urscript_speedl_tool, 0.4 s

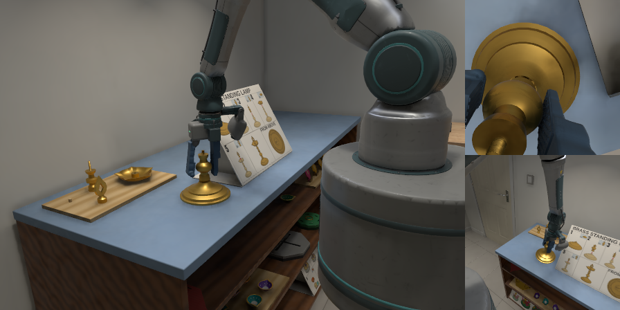R -71 365 1025, -1 100 0, 94 0 35, 56. Base. Camera 439, -1 30 95, 100 3 0

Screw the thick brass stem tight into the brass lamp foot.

speedl(in_tool([0.003, 0.000, -0.001, 0.00, -0.01, -0.08]), a=5)
rq_move(97)
set_base([0.000, 0.000, 0.000])
